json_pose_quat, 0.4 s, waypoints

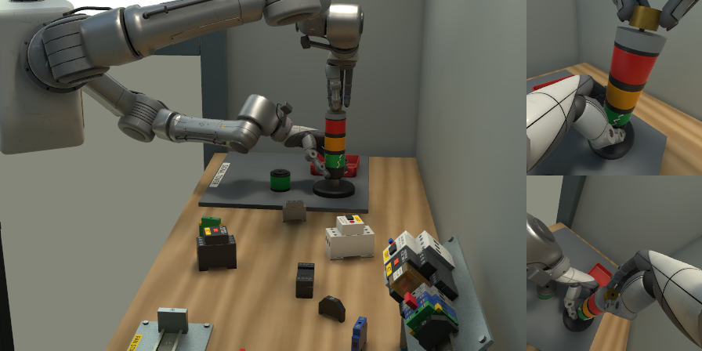R 728 -71 233, 1 -1 -100, 50 86 0, 20, tips 15 32 134, 25 67 135, 6 69 135, -11 63 132. L 727 -72 67, 23 -66 -72, -94 -33 0, 41, tips 14 -23 134, 25 -79 135, 7 -82 135, -11 -74 131. Base. Camera -206 -1614 656, 41 85 -32, 90 -44 -1
{"right": {"position": [0.728, -0.071, 0.233], "rotation": [0.005, 0.261, 0.965, -0.001], "gripper": 0.020, "thumb": [0.015, 0.032, 0.134], "index": [0.025, 0.067, 0.135], "middle": [0.006, 0.069, 0.135], "ring": [-0.011, 0.063, 0.132]}, "left": {"position": [0.727, -0.072, 0.067], "rotation": [0.216, 0.757, -0.535, 0.308], "gripper": 0.041, "thumb": [0.014, -0.023, 0.134], "index": [0.025, -0.079, 0.135], "middle": [0.007, -0.082, 0.135], "ring": [-0.011, -0.074, 0.131]}, "base": [0.000, 0.000, 0.000]}

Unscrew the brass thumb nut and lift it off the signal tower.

{"right": {"position": [0.730, -0.073, 0.233], "rotation": [0.000, -0.103, 0.995, 0.000], "gripper": 0.005, "thumb": [0.016, 0.046, 0.129], "index": [0.024, 0.059, 0.133], "middle": [0.006, 0.064, 0.133], "ring": [-0.011, 0.064, 0.132]}, "left": {"position": [0.727, -0.072, 0.061], "rotation": [0.216, 0.758, -0.534, 0.306], "gripper": 0.026, "thumb": [0.018, -0.061, 0.121], "index": [0.022, -0.052, 0.127], "middle": [0.007, -0.066, 0.131]}}
